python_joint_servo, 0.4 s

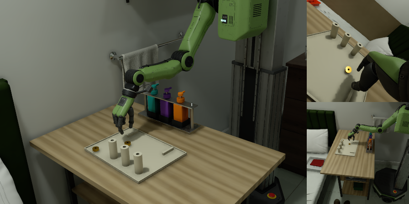R joints 36 -7 58 -62 -12, 659 -70 829, -7 -3 -100, 96 25 -8, 24, tips 15 20 124, 15 74 126, 6 44 74, -10 40 66. Torso joints 751. Base. Camera 1308 1062 1505, -53 -75 -40, -80 59 -5
arm.servo_j([0.627, -0.127, 1.019, -1.090, -0.213])
arm.gripper.move(0.024)
arm.move_thumb(0.015, 0.020, 0.124)
arm.move_index(0.015, 0.074, 0.126)
arm.move_middle(0.006, 0.044, 0.074)
arm.move_ring(-0.010, 0.040, 0.066)
torso.move(0.751)
base.move(0.000, 0.000, 0.000)

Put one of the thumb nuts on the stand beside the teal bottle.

arm.servo_j([0.721, -0.158, 0.767, -0.913, -0.214])
arm.move_index(0.014, 0.074, 0.125)
